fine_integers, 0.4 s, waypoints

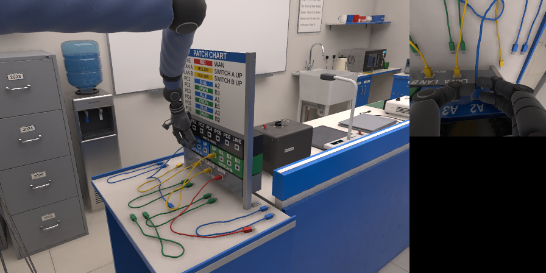R 866 29 964, 29 12 -95, 4 99 13, 5, tips 0 -17 160, 15 6 161, -15 14 160. Base. Camera 182 -1051 1464, 55 76 -34, 80 -59 -2
86634,2859,96447,851,28388,1811,459,0,-1690,15964,1517,633,16136,-1517,1404,16050,0,0,0

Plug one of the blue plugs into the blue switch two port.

86933,2919,96243,868,28384,1832,0,0,409,14629,1517,-1122,15038,-1517,-183,15128,-9,-3,-6
